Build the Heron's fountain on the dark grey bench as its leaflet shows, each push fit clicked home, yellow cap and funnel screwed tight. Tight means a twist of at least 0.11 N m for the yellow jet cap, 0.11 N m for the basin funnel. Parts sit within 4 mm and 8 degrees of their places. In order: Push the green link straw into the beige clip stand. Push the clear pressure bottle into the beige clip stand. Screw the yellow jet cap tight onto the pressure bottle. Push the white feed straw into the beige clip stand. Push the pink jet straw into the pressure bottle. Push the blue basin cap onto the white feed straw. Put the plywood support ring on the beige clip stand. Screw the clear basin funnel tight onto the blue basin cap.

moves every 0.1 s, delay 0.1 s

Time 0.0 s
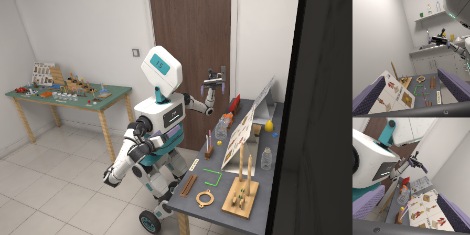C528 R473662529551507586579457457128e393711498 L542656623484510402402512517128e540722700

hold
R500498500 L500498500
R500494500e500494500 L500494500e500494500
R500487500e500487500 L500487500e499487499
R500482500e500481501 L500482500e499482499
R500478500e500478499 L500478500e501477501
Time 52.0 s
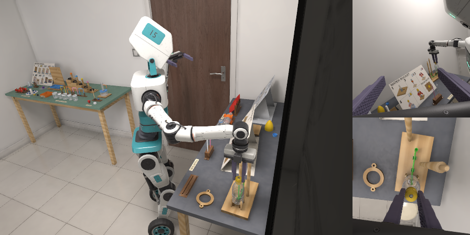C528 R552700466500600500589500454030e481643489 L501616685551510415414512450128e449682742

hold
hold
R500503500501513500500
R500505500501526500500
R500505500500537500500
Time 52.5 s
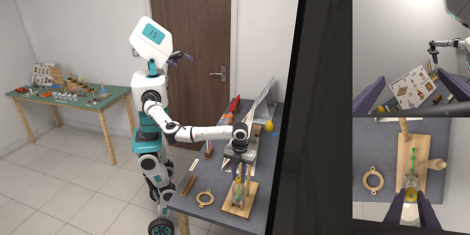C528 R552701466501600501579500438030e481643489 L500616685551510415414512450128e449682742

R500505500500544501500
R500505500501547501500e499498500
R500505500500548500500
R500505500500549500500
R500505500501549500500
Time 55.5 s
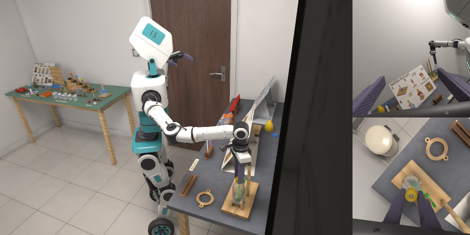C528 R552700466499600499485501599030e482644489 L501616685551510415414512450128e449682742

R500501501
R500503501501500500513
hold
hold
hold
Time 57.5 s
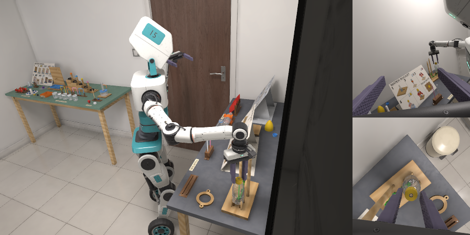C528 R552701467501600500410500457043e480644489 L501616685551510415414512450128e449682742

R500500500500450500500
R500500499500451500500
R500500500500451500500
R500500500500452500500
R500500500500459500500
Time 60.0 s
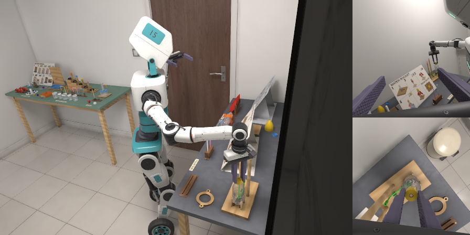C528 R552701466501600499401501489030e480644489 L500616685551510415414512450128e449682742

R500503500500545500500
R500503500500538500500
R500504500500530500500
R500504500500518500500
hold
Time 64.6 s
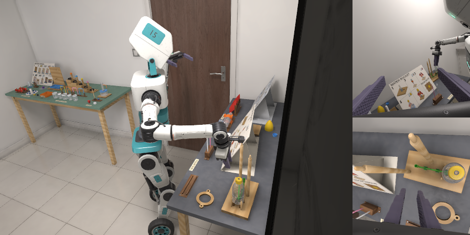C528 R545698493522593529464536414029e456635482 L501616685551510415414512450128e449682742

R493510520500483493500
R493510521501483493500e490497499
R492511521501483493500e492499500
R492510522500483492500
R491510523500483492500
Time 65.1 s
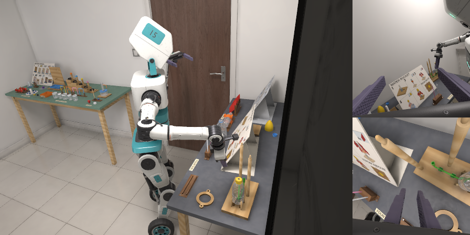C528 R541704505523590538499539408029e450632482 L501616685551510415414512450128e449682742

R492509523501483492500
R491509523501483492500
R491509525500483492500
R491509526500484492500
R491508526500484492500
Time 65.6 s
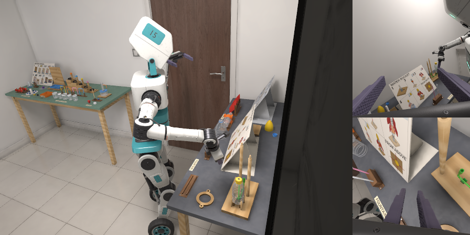C528 R536708517523586545532537413029e448631482 L501616685551510415414512450128e449682742

R491507527500483492500
R491507528501483492500
R490506529501484492500
R491505529500484491500
R491504529500483491500
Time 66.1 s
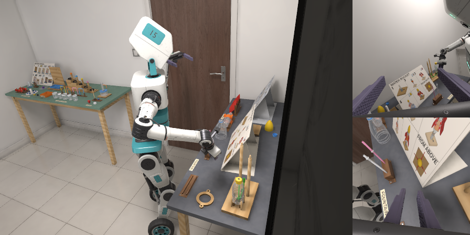C528 R530713533521582553565529430029e447630482 L501616685551510415414512450128e449682742

R492504531501483491500
R493504532501484491500
R494503532500484491500
R496502533500484491500
R498503533500484491500
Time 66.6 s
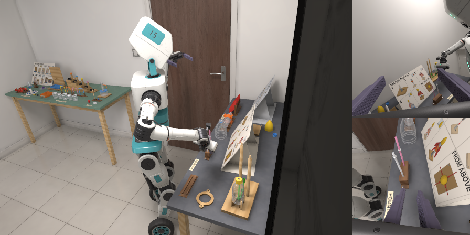C528 R525715549517579560586518452029e450632482 L501616685551510415414512450128e449682742

R500506533499484491500
R502508531499485491500
R503511525499488493500
R503513518498491494500
R502508509
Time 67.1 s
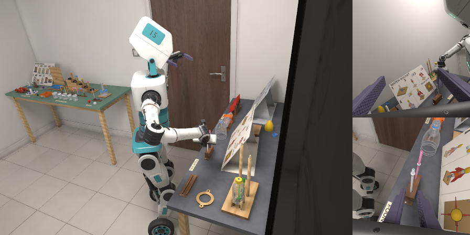C528 R525719566512577563598501480029e461641483 L501616685551510415414512450128e449682742

R500502503500498499500
R500500500
hold
R501501501
R502507506499501500500
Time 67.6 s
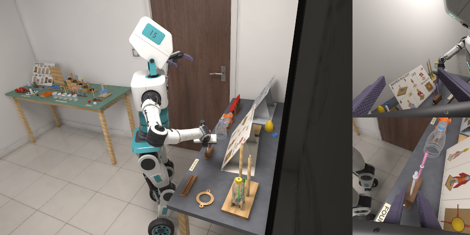C528 R525721568511577563599499484029e462642483 L501616685551510415414512450128e449682742

R503514510
R503515511
R503513509e512506503
R502511509
R502509509500500499500
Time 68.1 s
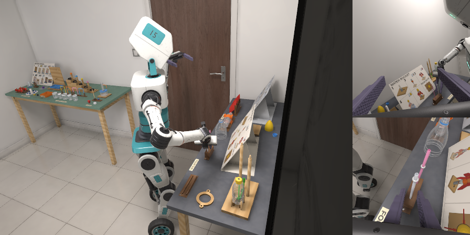C528 R527727573512577562599499483029e468646485 L501616685551510415414512450128e449682742

R501506505
hold
hold
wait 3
R499500499
hold
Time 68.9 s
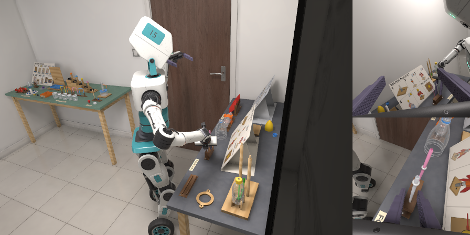C528 R527729575512577562598498483029e469647485 L501616685551510415414512450128e449682742

hold
hold
R500500500500500500493
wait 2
R501500500500500500493
hold
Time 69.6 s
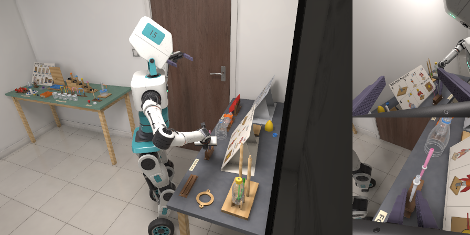C528 R527729575512577562598498483014e469647485 L501616685551510415414512450128e449682742

R500500500500500500494
hold
R500500500500500500497
hold
hold
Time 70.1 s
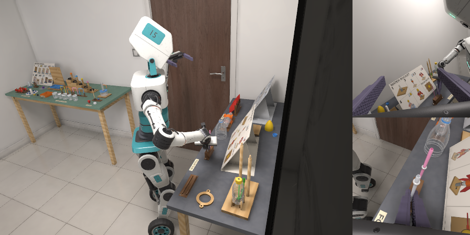C528 R527729575512577562598498483004e469647485 L501616685551510415414512450128e449682742

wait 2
R499486500
R499470500500501500500
R499462497499504501500
R499462493498507502500
R499471485496512502500
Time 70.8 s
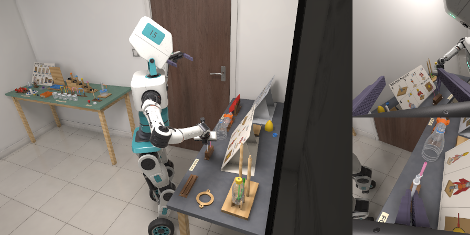C528 R527716574515578561598498478004e463641483 L501616685551510415414512450128e449682742

R499481477495516503500
R498488467495517503500
R499492459495517502500
R499495453496518501500
R500496448496518501500
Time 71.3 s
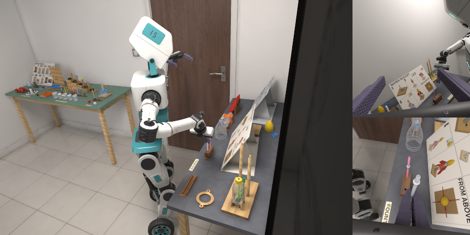C528 R527708557528584546587499450004e447631482 L501616685551510415414512450128e449682742

R501496445497518500500e467485506
R504496443497517499500e470489506
R507495443498517499500
R510493445499517499500
R514492446499517498500
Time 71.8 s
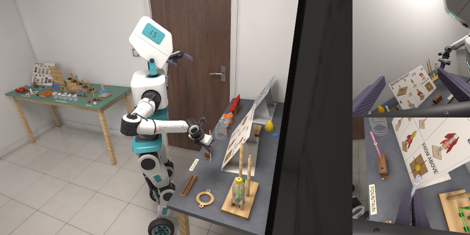C528 R530705526542585531565496424004e432625484 L500616685551510415414512450128e449682741

R520490448499517498500
R526488451500517497500
R533487456500517497500
R540489463501518496500e522512494
R546493471502518496500
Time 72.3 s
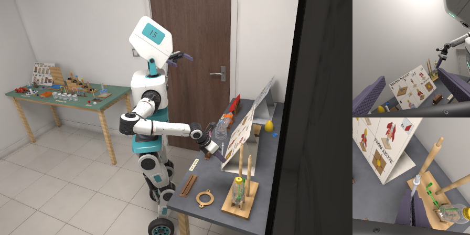C528 R545699500553583516537494407004e438627483 L500616685551510415414512450128e449682742

R549501481503518495500
R546510489503517495500
R534518495503514495500
R519522499503511496500
R508515501
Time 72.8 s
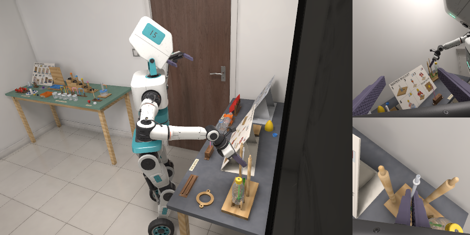C528 R567703493562578504508499400004e453634482 L501616685551510415414512450128e449682742

hold
R500500501500500500500
hold
R500501500
R500505501
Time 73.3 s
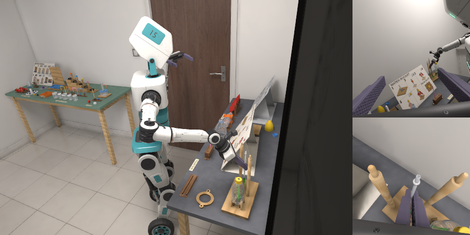C528 R568706493563577503505500400004e454635482 L501616685551510415414512450128e449682742

R499509501
R499510500
R500508500
R500507500
R500507500
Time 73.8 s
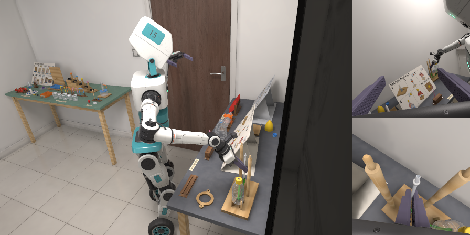C528 R568710493563577503505500400004e454635482 L501616685551510415414512450128e449682742

hold
hold
hold
R500504500
R500509500
R500511500
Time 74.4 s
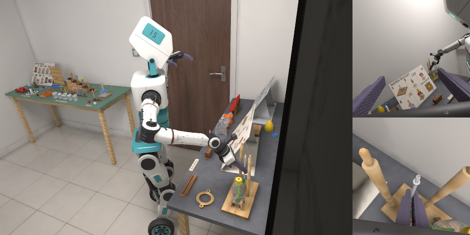C528 R568713493563577503505500400004e455636482 L500616685551510415414512450128e449682742

R500511500
R499514500
R499518500
R499518500
hold
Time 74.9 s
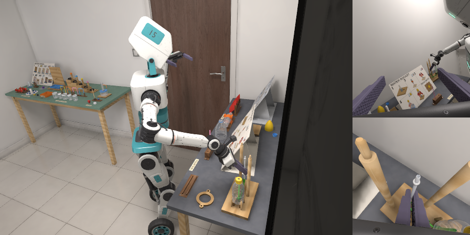C528 R568714493564576503505500400004e456636482 L500616685551510414414512450128e449682741

hold
R500513500
R500507500
R500502500
R499497500
R499496501
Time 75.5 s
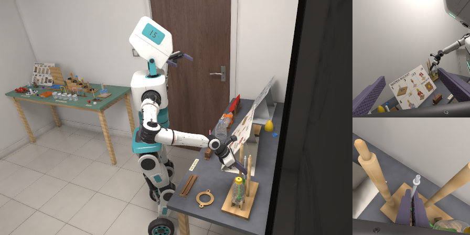C528 R568714493563577503505500400004e455636482 L501616685551510415414512450128e449682742

hold
hold
hold
R501500499
R500502499500500499514
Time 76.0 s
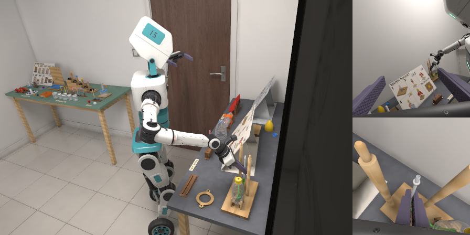C528 R568713493563577503505500400004e455636482 L501616685551510415414512450128e449682742

hold
R499500500
hold
hold
hold
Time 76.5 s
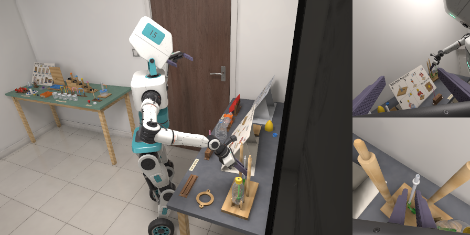C528 R568713493564577503505500400018e455636482 L501616685551510415414512450128e449682742

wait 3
R491489500 L507513488501502503460
R481477500 L515526475503503506460
R474471501499497499500 L519532468504504508460
R472471504498494498500e465482504 L521534465504504509500
R472476510498489497500e466484506 L522535463504504509460
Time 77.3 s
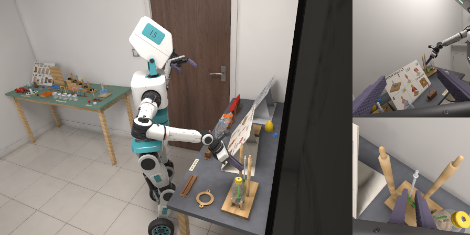C528 R558702493565576504509498400018e443628482 L509629672544520412410504456103e449684741

R474482518498485496500e468487507 L522535462505504508460
R480484526498483496500e475493506 L522533461506503508460
R486484533499482497500 L521531460506502508465
R491482538499482498500 L520530458507500508500e528481504
R494479541500482499500 L519529457508499507500e538487495
